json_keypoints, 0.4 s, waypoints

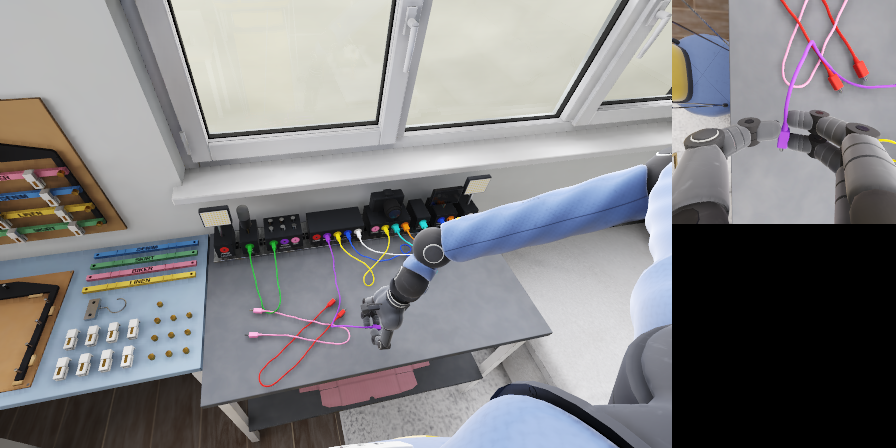R 476 -202 61, 5 23 -97, 99 -10 3, 4, tips 0 -14 158, 15 11 159, -15 14 158. Base. Head -16 49. Camera 130 37 960, 63 -21 -75, -28 -96 3
{"arm": {"points": [469.5, -230.2, 177.8, 464.0, -200.9, 61.0, 487.9, -203.4, 61.7], "thumb": [0.0, -14.4, 157.7], "index": [15.2, 10.8, 158.9], "middle": [-15.2, 13.6, 158.2]}, "base": [0.0, 0.0, 0.000], "head": [-0.284, 0.851]}

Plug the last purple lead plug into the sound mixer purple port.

{"arm": {"points": [529.4, -188.0, 237.7, 524.0, -165.6, 119.5, 542.9, -159.5, 121.5], "thumb": [0.0, 4.4, 144.6], "index": [15.2, -5.3, 149.8], "middle": [-15.2, -1.6, 150.5]}}
